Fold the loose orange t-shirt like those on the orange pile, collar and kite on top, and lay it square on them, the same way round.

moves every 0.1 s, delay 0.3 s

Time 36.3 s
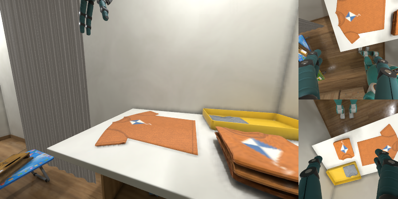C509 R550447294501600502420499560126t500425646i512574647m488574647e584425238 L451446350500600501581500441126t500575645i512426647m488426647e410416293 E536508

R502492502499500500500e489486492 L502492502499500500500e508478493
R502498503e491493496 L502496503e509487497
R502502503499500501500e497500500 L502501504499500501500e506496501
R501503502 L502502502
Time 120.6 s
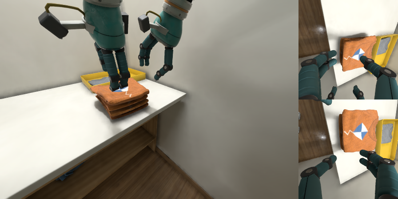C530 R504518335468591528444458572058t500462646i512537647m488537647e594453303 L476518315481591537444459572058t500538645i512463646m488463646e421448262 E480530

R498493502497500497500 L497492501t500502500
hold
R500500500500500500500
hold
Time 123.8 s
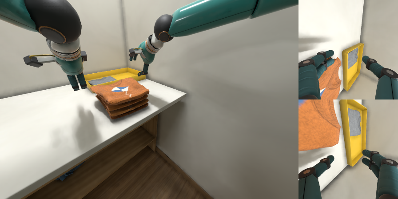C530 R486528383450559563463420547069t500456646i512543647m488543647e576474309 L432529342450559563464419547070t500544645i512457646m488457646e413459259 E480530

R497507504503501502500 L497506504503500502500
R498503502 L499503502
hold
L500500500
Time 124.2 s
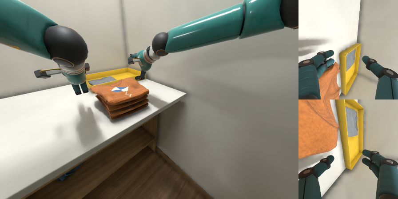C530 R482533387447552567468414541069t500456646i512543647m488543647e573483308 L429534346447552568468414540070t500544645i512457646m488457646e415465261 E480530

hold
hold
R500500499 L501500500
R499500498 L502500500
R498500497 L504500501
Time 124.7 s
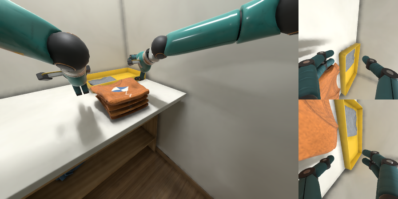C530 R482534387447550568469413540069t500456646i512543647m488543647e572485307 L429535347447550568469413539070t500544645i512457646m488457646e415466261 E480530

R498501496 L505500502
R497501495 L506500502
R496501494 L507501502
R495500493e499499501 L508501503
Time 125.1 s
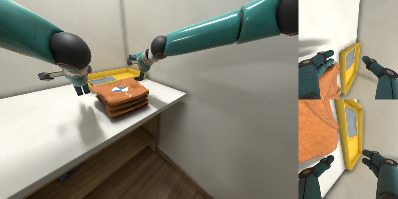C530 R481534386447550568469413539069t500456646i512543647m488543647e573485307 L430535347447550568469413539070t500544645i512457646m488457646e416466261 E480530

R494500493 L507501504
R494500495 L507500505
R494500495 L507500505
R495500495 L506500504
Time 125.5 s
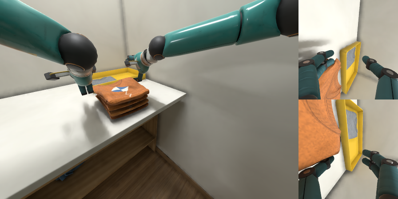C530 R479534384447550568469413539069t500456646i512543647m488543647e572486307 L433535348447550568469413539070t500544645i512457646m488457646e418467262 E480530

R496501496 L504500503
R497501498 L503500503
R497500499 L502501502
hold
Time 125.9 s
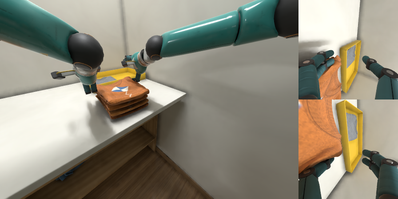C530 R477534381447550568469413540069t500456646i512543647m488543647e571486307 L436535350447550568469413539070t500544645i512457646m488457646e421468264 E480530

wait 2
R500501500
R500502500 L500501500
R500503499 L500503501
R500503499 L500504501
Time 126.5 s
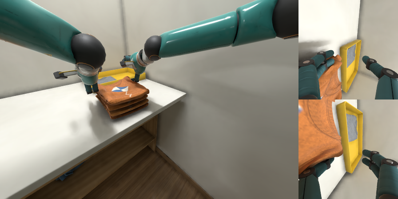C530 R476534381447550568469413540069t500456646i512543647m488543647e571487307 L436536351447550568469413539070t500544645i512457646m488457646e422469264 E480530

R499503500 L500503500
R499503500 L501503500
R500503500 L501503500
R500503500
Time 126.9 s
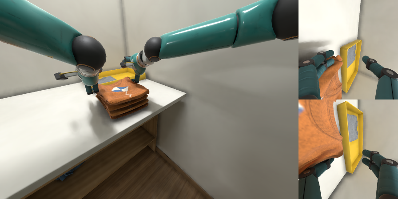C530 R476536381447550568469414540069t500456646i512543647m488543647e571487307 L436537351447550568469413539070t500544645i512457646m488457646e422469264 E480530

L500501500
Rt500498500
hold
Rt500497500
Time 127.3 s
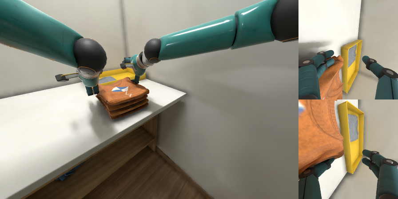C530 R476536381447550568469413539068t500457645i512543647m488543647e570488307 L436538351447550568469413539069t500544645i512457646m488457646e423470264 E480530

Rt500496500
R500501501 L499500500
R502501502 L498500499
R504502504t500496500 L496501498
R506502506t500495500 L494501496
R509502508 L491500494e493494497
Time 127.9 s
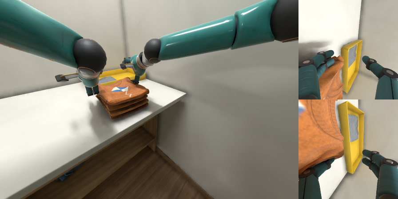C530 R476537381447550568469414540068t500457645i512543647m488543647e570488307 L436538351447550568469413539069t500544645i512457646m488457646e423470264 E480530

R512501508 L490499492
R512498507 L491497491
R512496505t500501500 L493496490
R510493503499500499500t500502500 L497494491498500499500
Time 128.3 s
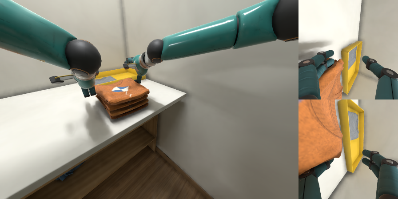C530 R479537383447550568469414540071t500455645i512543647m488543647e571488307 L433538348447550568469413539070t500544645i512457646m488457646e420469263 E480530

R507491500497499498500t500503500 L501492492496500497500
R506489498495500497500 L503490493496500497500
R507490495495500496500e503475504 L504489493496500497500
R507489493495500496500e505476503 L505488492495500496500
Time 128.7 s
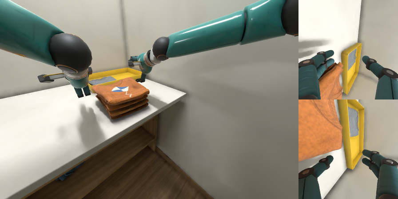C530 R483535385447552568468414541071t500454645i512543647m488543647e575485307 L431536344447552567468415541070t500544645i512457646m488457646e416466261 E480530

R507488491495500496500e505479501 L505487492495500496500
R506488491495500496500 L505487492495500496500
R506488492495500496500 L504488492495499496500
R505491491495499496500 L505492492495500496500
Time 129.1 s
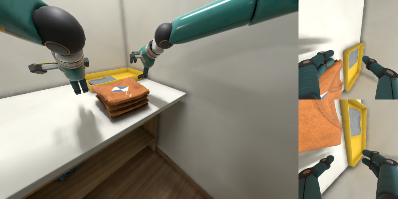C530 R487530382450559564464419547070t500456645i512543647m488543647e577476309 L433531341451559564463419547070t500544645i512457646m488457646e413461260 E480530

R504490492496499496500 L506491493495500497500
R505490493495500496500 L506490493495500497500
R504491492495500496500 L506491493496500496500
R505492492495500496500 L506492493496500496500
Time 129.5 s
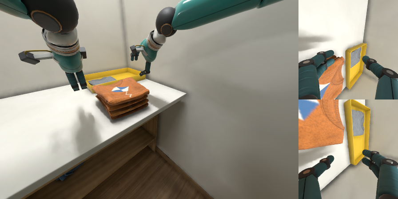C530 R489525379453566559459425552070t500456645i512543647m488543647e579468308 L435527337454566559459425552070t500544645i512457646m488457646e411456258 E480530

R505491492495500496500 L506491493495500496500
R505492491495500496500 L506491493495500497500
R504492491496500497500 L507492493495500497500
R504492491496500497500 L507492493495500496500
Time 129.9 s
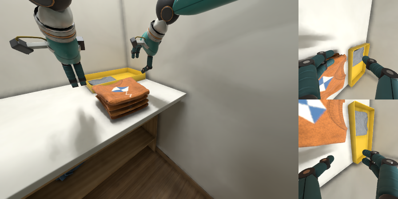C530 R491522375458573554455431557070t500456645i512543647m488543647e579463308 L438523334458573554455431557070t500544645i512457646m488457646e410453257 E480530

R505491492495500496500 L507492494496500496500
R504491492495500496500 L507492494496500496500
R504493491495500496500 L507492493495500496500e502491499
R505493491495500496500 L508492493495500497500
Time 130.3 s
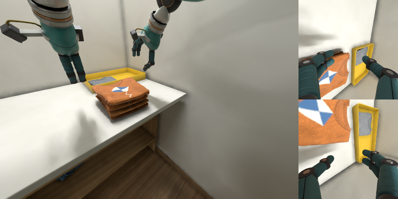C530 R493518371461578549452437561070t500456645i512543647m488543647e580459308 L441519331462578549452438562070t500544645i512457646m488457646e409450256 E480530

R505492491495500496500 L508492494495500497500
R505494490495500496500e500490499 L509493494495500496500
R504493490496500497500 L509494494495500496500
R505493490496500496500 L508494493495500496500
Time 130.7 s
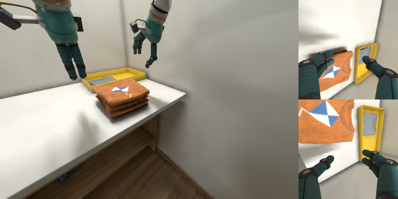C530 R496515367466584543449445566070t500456645i512543647m488543647e580456307 L445516328466583543449445566070t500544645i512457646m488457646e410447255 E480530

R505492491495500496500 L509493494496500497500
R505494491495500497500 L509494494496500497500
R504496491495500497500 L509495494496500496500
R504496492496500497500 L508495495496500497500
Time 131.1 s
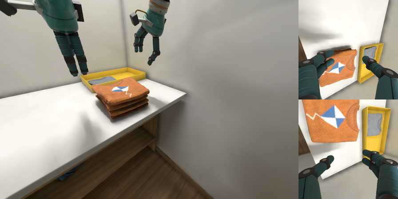C530 R498511363471588538446453569070t500456645i512543647m488543647e580452307 L448512325471588537446453569070t500544645i512457646m488457646e410445255 E480530

R503496493497500497500 L506496496496500498500
R502497495498500498500 L505498497497500498500
R501499496498500498500 L504498498
R501500497 L502499499499500499500
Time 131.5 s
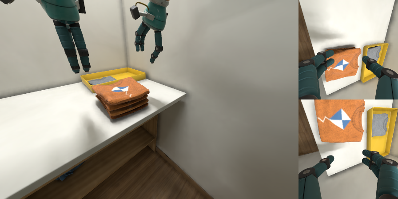C530 R500510359475591532444460572070t500456645i512543647m488543647e580450306 L452510322475592532444460572070t500544645i512457646m488457646e411444255 E480530

hold
hold
Rt500499500i500501500m500501500 Lt500501500
R500499500t500498500i500503500m500502500 L500500500t500502500i500498500m500498500
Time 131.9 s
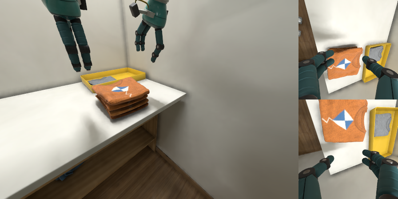C530 R500509357477593530443462573070t500456645i512543647m488543647e580449306 L454509321477593529443463573070t500544645i512457646m488457646e411444255 E480530

R500498500t500496500i500504500m500504500 L500498499t500504500i500496500m500496500
R500496499t500496500i500504500m500505500 L501496498t500504500i500495500m500495500
R501495498i500504500 L501495498
R501494497499500500500t500496500i500505500m500505500 L501494497t500504500i500496500m500496500
R500493496 L501493497t500504500i500497500m500497500
R500491496t500495500i500505500m500505500 L501492497t500506500i500495500m500495500
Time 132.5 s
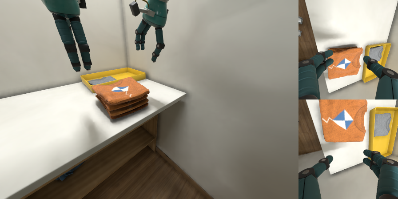C530 R500508357477593530443462573076t500453645i512546647m488546647e580448306 L454509321477593529443463573076t500547645i512454647m488454646e411443255 E480530

R501491496t500497500i500503500m500503500 L501492496499500499500t500503500i500497500m500497500
R501492497500500499500t500495500i500505500m500505500 L501491496t500505500i500494500m500494500
R501492497t500497500i500503500m500503500 L501491496t500502500i500497500m500497500
R501492497499500500500t500494500i500505500m500505500 L501492496t500506500i500494500m500494500
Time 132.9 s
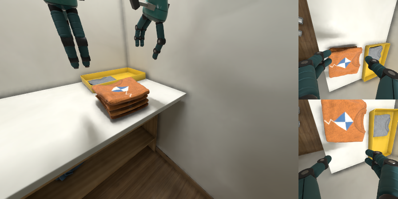C530 R501505355477593529443463573085t500449645i512551647m488551647e581447306 L454506320477593529443463573085t500552645i512450647m488450647e411442254 E480530

R501492497t500497500i500503500m500503500 L501492496t500502500i500498500m500498500
R501492497t500494500i500506500m500506500 L501492497499500500500t500506500i500494500m500494500
R501491496500499499500t500498500i500503500m500503500 L501491497t500502500i500498500m500498500
R501492496t500494500i500506500m500506500e499492498 L501491496t500506500i500494500m500494500
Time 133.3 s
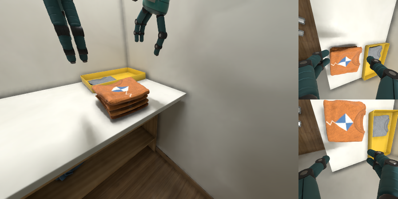C530 R501502354478593529443464573093t500445645i512555647m488554647e581445305 L455502318478593529443464573092t500555645i512446647m488446647e410440253 E480530

R500492496499500500500t500497500i500503500m500503500 L502492496500500499500t500503500i500497500m500497500
R500492496t500494500i500506500m500506500 L502492496t500507500i500493500m500493500
R501492497t500497500i500503500m500503500 L501492496t500503500i500497500m500497500
R501492497500500499500t500494500i500506500m500506500 L501492497499500500500t500506500i500494500m500494500
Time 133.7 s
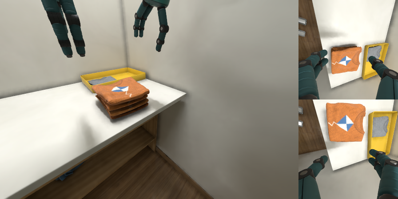C530 R501498352478593528442464573104t500439646i512560647m488560647e582443304 L455498316478593528443464574103t500561646i512440647m488440647e410438252 E480530

R501492497t500497500i500503500m500503500 L501492497t500502500i500498500m500498500
R500493497t500495500i500505500m500505500 L501493497t500506500i500494500m500494500
R501494498499500500500 L500495497t500503500i500498500m500498500
R501496498t500495500i500505500m500505500 L500496498t500506500i500494500m500494500
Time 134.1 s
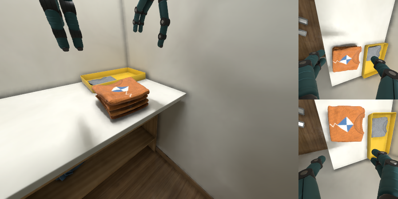C530 R502494351478594527442465574116t500433646i512566647m488566647e582441304 L456495315479594527442465574115t500567646i512434647m488434647e410436252 E480530

R500498499
L501499500i500497500m500497500
hold
hold
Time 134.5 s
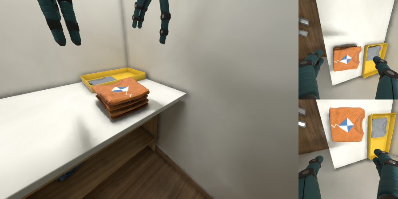C530 R502492350479594527442466574126t500427645i512572647m488572647e582440303 L456492314479594527442465574126t500573646i512429647m488429647e410435251 E480530

hold
hold
hold
hold
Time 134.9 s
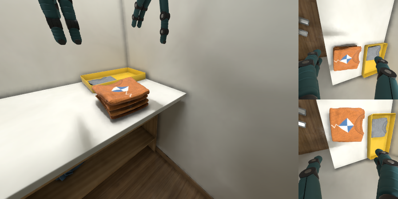C530 R502491350479594527442466574126t500425645i512574647m488574647e582440303 L456492314479594527442465574126t500576645i512425647m488426647e410435251 E480530

hold
hold
hold
hold
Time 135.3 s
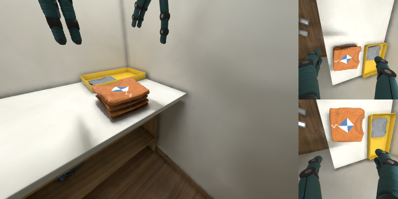C530 R502491350479594527442466574126t500425645i512574647m488574647e582440303 L456492314479594527442465574126t500576645i512425647m488426647e410435251 E480530

done
